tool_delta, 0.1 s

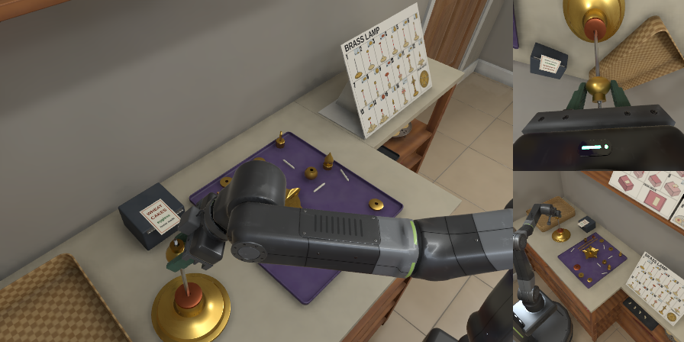R -129 607 385, -61 79 7, -11 0 -99, 45. Base. Camera 835, 1 72 69, 100 -1 0

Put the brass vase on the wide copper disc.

R523500529500500500490
